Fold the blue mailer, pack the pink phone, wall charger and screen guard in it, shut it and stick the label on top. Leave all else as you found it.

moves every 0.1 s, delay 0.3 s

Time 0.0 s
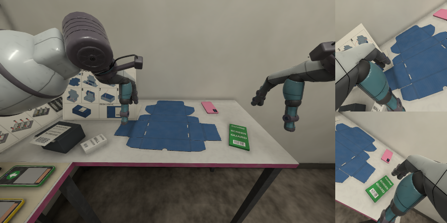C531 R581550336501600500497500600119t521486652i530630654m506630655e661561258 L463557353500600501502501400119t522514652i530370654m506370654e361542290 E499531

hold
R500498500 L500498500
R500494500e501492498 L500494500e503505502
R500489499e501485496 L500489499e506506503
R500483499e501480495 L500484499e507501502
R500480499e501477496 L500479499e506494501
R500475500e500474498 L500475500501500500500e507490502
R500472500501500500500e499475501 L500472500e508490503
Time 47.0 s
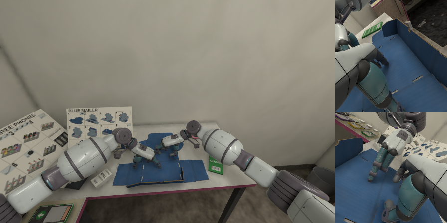C531 R497653387473596499404473493033t524521637i524595639m508554593e604606307 L469663368500600501400500497085t522514651i522371653m508445593e373610283 E499531

R531486490500500492500
R532493477
R531500467
R531504462
R530503462e539496468
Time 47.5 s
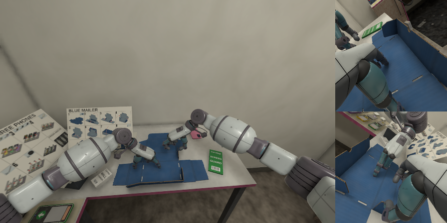C531 R512643382491600501401491493033t524521638i524595639m508554593e617595305 L469663368500600501400500496085t522514651i522371653m508445593e374610284 E499531

R529504461e538493467
R530504461
R531505465
R533509471
R537517484
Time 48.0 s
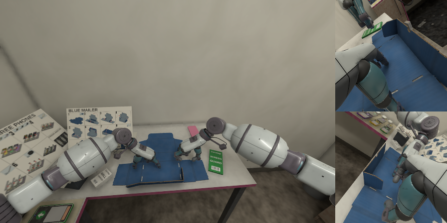C531 R528644361491600501401491493033t524521638i524595639m508554593e637593288 L469662368500600501400500496085t522514651i522371653m508445593e373610283 E499531

R539525497
R533530503
R524533504e504503491
R513532503
R504530503
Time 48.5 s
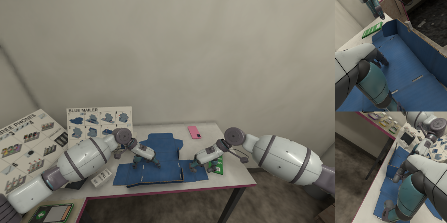C531 R546652353491600500401491493033t524521638i524595639m508554593e648591274 L469663368500600501400500496085t521514651i522371653m508445593e373610284 E499531

R499524502
R499517502
R500509502
Rt499500500
R499505502499500500500
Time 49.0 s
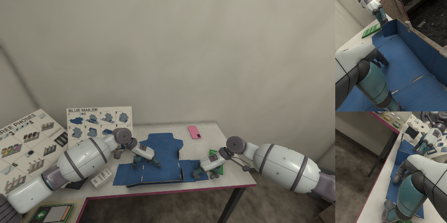C531 R550664353491600500401491493033t524521638i524595639m508554593e647594273 L469662368500600501400500496085t522514651i522371653m508445593e373610283 E499531

hold
hold
R497503502
R495501502t500499501
R492501502
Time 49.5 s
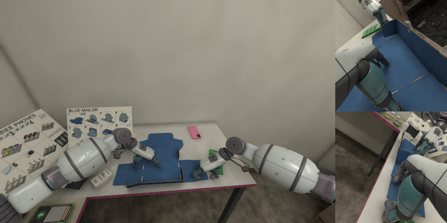C531 R550665354492600500401492493032t524522636i524595639m508554593e647595273 L469663368500600501400500496085t521514651i522371653m508445593e373610284 E499531

R492502502t500499501
R492502502
R493502502 Li504516504
R494502502
R496503502
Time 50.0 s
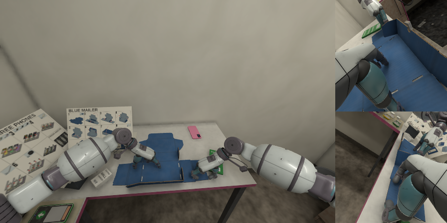C531 R547665353491600500401491493033t523521637i524595639m508554593e646596274 L469663368500600501400500496085t521514651i522371653m508445593e373610284 E499531

hold
Rt499503499
hold
R497502502t499504499
R496499501t499504499
R496496501
R496493502t499505498
R494488502500500502500
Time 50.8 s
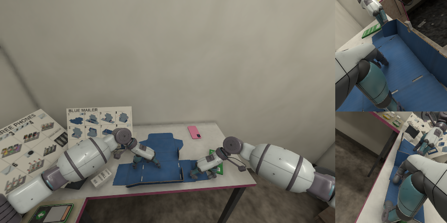C531 R546664353492600500401492493035t524519638i524595639m508554593e645596275 L469663368500600501400500496085t521514651i522371653m508445593e373610284 E499531

R493483502t499506497
R490479501e501491504
R487477501499499501500t499507497e500491506
R485477501499500502500e499494506
R485479502499500502500t499504498e499497506
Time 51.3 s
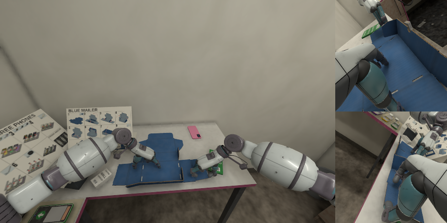C531 R545659353490600500401490494035t524519639i524595639m508554593e646594274 L469662368500600501400500497085t522514651i522372653m508445593e373610283 E499531

R485479502499500502500
R483479502499499502500
R482480501500500503500t499502500
R480482501t499501500
R480483501499500502500
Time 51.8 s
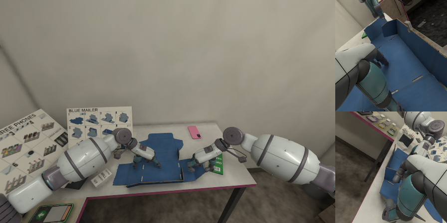C531 R540647353488599500401488494031t524523636i524595639m508554593e646591277 L469663368500600501400500497085t521514651i522371653m508445593e373610284 E499531

R479484502499500502500t500500501
R478486502499500503500
R476489501t500500501
R482493501500499502500e494500509
R491498502
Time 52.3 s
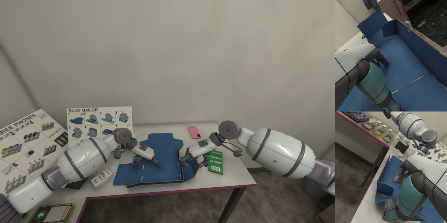C531 R530637352485599499401485494031t523523636i524595639m508554593e644591281 L469663368500600501400500497085t521514651i522371653m508445593e373610284 E499531

hold
Rt501500500
hold
hold
hold
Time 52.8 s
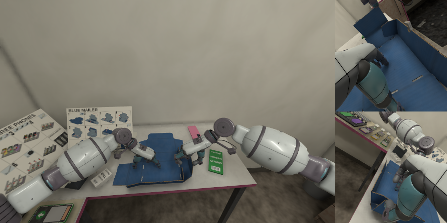C531 R523632351482598499402482493032t523522637i524595639m508554593e641591284 L469662368500600501400500497085t521514651i522372653m508445593e373610283 E499531

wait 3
Li503516504
hold
R510506503499501499500
R527513504499501498500
R537515510 L498520498
R537512517500501502500 L499516499i504516504
R528504529500503503500 L504514503t499494501
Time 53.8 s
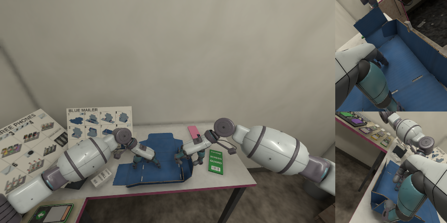C531 R524633352483598499402483493033t524522637i524595639m508554593e642591284 L469662368500600501400500497085t521514651i521371653m508445593e374610284 E499531

R520497540501504502500e496497507 L511514508
R511493549503506497500e488494520 L517515512i503514503
R505496552504507491500e483491528 L519516514t500497501i500511503
R500500540503505490500 L520518515t501503501i498507502
R499502522502503494500 L520518516t501504501i496500500
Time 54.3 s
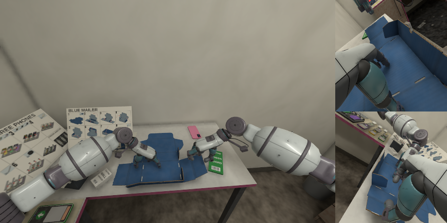C531 R541635365480598501402480498032t524522637i524595639m508554593e644589282 L472662370501600501400501498075t521509651i527382656m508445593e377611287 E499531

L521519516t501504500i495495498
L521519515t500503499i494491497
L515514510i494489497
L504507504t500499501i495489498
L496496499501498506500t500492501i496499499
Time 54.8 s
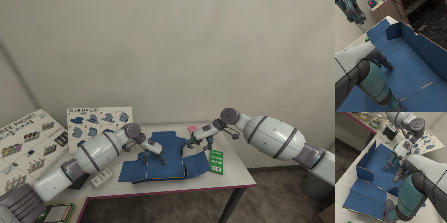C531 R542634377491599506401490503032t524522637i524595639m508554593e640588289 L482662377503600499400503500074t521512652i527390658m508445593e388612295 E499531

L494484497501497504500t500488501i498506499
R500500499 L492474495501494500500t500487501i499510499
L488471491501491496500t500488500i500507499e475491487
L483472489501488493500t500489500i500508500
L481472489501487492500t500489499i500509495
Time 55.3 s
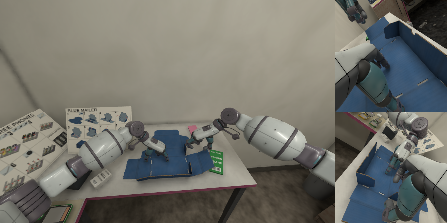C531 R541634377491599506401490504032t524522637i524595639m508554593e640587287 L483659376499600500400499498071t521506653i521385655m508445593e387610294 E499531

L483476489501487492500t501490495i502511489
L486480487501487493500t501489488i501506492
L490489484501485494500t502491488i502504492
L495499481501483496500t500497494i501503493
L499507478501482497500t501498494i501502496
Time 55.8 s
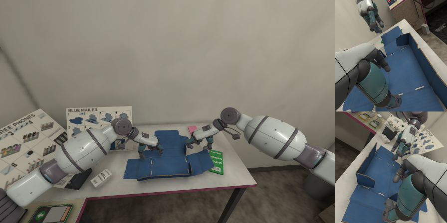C531 R542634377490599506401490504032t524522637i524595639m508554593e640587288 L476644372509600503403510478045t522488652i521400650m508445593e373607284 E499531

L500508478501482497500t500499496i501501497
L499507478502482497500i500500499
L500507478502482498500t500500499
L501507478502482498500
L501507478501482498500
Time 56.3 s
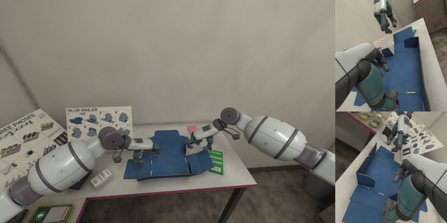C531 R542634377490599506401490504032t524522637i524595639m508554593e640587288 L474642362515598510416518448033t523479638i524405640m508445593e361610266 E499531

L500507478501482498500
L500507478502482498500
L500506484502486498500
L500503492
hold
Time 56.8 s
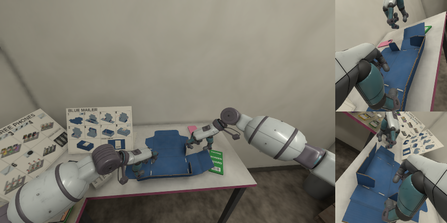C531 R542634377490599506401490504032t524522637i524595639m508554593e640587288 L474645351514597518438523425033t523479637i524405639m508445593e360618251 E499531

hold
hold
hold
R500500499
R500499498
